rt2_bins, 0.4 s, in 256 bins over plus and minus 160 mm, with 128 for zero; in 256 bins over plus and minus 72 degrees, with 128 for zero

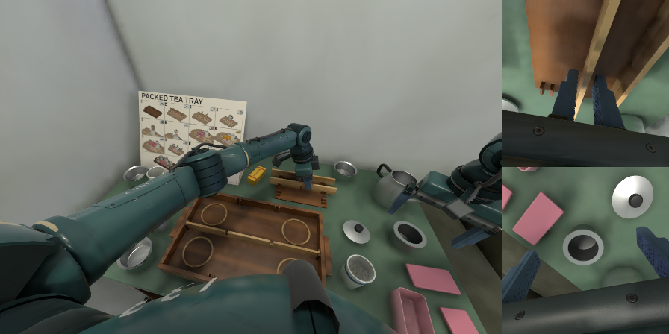R 403 -309 152, 0 0 -100, 48 88 0, 110. L 576 -80 37, 0 -35 -94, 100 1 0, 18. Base. Camera 110 19 526, 71 17 -69, 24 -97 0

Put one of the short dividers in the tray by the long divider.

0 128 128 128 128 128 128 0 128 128 127 128 128 128 213 128 128 128
